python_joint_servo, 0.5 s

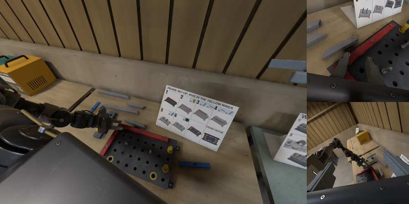R joints 72 42 -30 113 -54 32 -76, 465 -99 595, -7 99 -11, 97 5 -23, 110. L joints 34 92 -93 121 11 3 -125, 358 408 132, 59 -52 -62, -66 -75 0, 37. Torso joints 830. Base. Camera 120 40 727, 61 35 -72, 50 -87 0
right.servo_j([1.254, 0.725, -0.525, 1.978, -0.945, 0.558, -1.330])
right.gripper.move(0.110)
left.servo_j([0.589, 1.603, -1.631, 2.111, 0.198, 0.054, -2.183])
left.gripper.move(0.037)
torso.move(0.830)
base.move(0.000, 0.000, 0.000)

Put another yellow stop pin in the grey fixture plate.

left.servo_j([0.548, 1.649, -1.638, 1.836, 0.344, 0.189, -1.944])
